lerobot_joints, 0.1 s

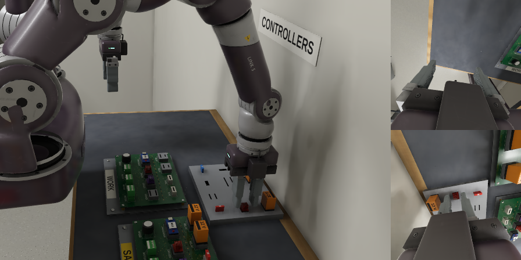R joints -10 39 28 86 0 28 105, 469 -119 41, -1 -1 -100, -100 8 1, 27. L joints 42 1 30 127 -1 22 -41, 245 357 146, 0 0 -100, 0 -100 0, 94. Torso joints 712. Base. Camera 126 -764 540, 29 85 -43, 95 -29 7
{"right_j1.pos": -9.7, "right_j2.pos": 38.6, "right_j3.pos": 28.1, "right_j4.pos": 85.5, "right_j5.pos": -0.4, "right_j6.pos": 28.2, "right_j7.pos": 104.7, "right_grip.pos": 29, "left_j1.pos": 42.0, "left_j2.pos": 1.2, "left_j3.pos": 30.4, "left_j4.pos": 126.6, "left_j5.pos": -0.9, "left_j6.pos": 21.8, "left_j7.pos": -41.3, "left_grip.pos": 100, "t1.pos": 711.9, "forward.pos": 0.0, "left.pos": 0.0, "turn_left.pos": 0.0}

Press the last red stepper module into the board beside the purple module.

{"right_j1.pos": -9.6, "right_j2.pos": 39.6, "right_j3.pos": 28.5, "right_j4.pos": 85.0, "right_j5.pos": -0.4, "right_j6.pos": 27.2, "right_j7.pos": 104.6, "right_grip.pos": 29, "left_j1.pos": 42.1, "left_j2.pos": 1.2, "left_j3.pos": 30.4, "left_j4.pos": 126.6, "left_j5.pos": -0.9, "left_j6.pos": 21.8, "left_j7.pos": -41.3, "left_grip.pos": 100, "t1.pos": 711.9, "forward.pos": -0.2, "left.pos": 0.1, "turn_left.pos": 0.0}
